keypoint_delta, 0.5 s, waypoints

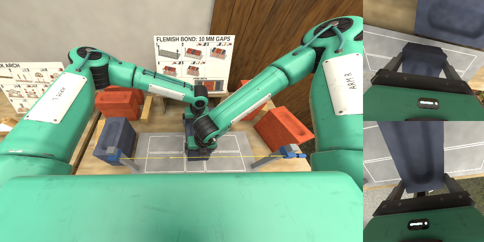R 80 554 198, -1 100 -1, 100 1 5, 102. L 71 562 357, 0 100 0, 100 0 5, 102. Base. Head -1 56. Camera 739, 0 83 56, 100 0 0

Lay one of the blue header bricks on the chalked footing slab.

R497511495512501503492499497 L503510495490499496510499505 B500500500
